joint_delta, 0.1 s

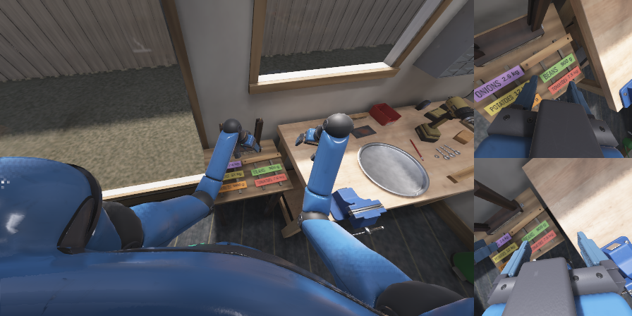R joints -3 26 115 0 -115 3, 599 -192 366, 43 2 -90, 1 -100 -2, 94. L joints -9 22 95 18 -94 1, 616 62 248, 32 -36 -88, -27 -92 28, 60. Torso joints 748. Camera 100 16 902, 55 13 -83, 23 -97 0

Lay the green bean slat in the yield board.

R500500499500501500500 L471524456509514351500
